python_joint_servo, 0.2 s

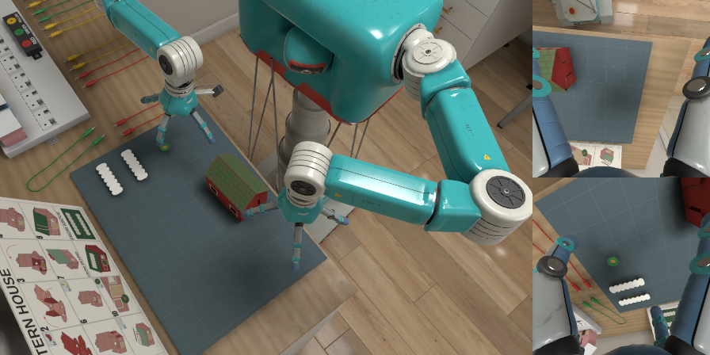R joints 78 38 -67 113 77 -98 73, 405 -102 138, 15 -7 -99, 96 27 12, 121, tips 0 -67 123, 96 0 108, 0 67 124, -96 0 108. L joints 78 73 -65 118 98 -90 14, 403 276 191, 0 0 -100, -67 74 0, 126, tips 0 98 106, 100 0 105, 0 -100 104, -100 0 104. Torso joints 468. Base. Camera 707 453 1017, -35 -31 -88, -71 71 4
right.servo_j([1.360, 0.660, -1.171, 1.970, 1.345, -1.714, 1.278])
right.gripper.move(0.121)
right.move_thumb(0.000, -0.067, 0.123)
right.move_index(0.096, 0.000, 0.108)
right.move_middle(0.000, 0.067, 0.124)
right.move_ring(-0.096, 0.000, 0.108)
left.servo_j([1.354, 1.266, -1.138, 2.056, 1.705, -1.577, 0.247])
left.gripper.move(0.126)
left.move_thumb(0.000, 0.098, 0.106)
left.move_index(0.100, 0.000, 0.105)
left.move_middle(0.000, -0.100, 0.104)
left.move_ring(-0.100, 0.000, 0.104)
torso.move(0.468)
base.move(0.000, 0.000, 0.000)

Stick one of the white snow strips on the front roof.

right.servo_j([1.315, 0.678, -1.154, 1.797, 1.351, -1.662, 1.221])
right.gripper.move(0.103)
right.move_thumb(0.000, -0.057, 0.123)
right.move_index(0.096, 0.000, 0.109)
right.move_middle(0.000, 0.057, 0.123)
right.move_ring(-0.096, 0.000, 0.109)
left.move_thumb(0.000, 0.092, 0.110)
left.move_index(0.087, 0.000, 0.114)
left.move_middle(0.000, -0.089, 0.113)
left.move_ring(-0.088, 0.000, 0.113)
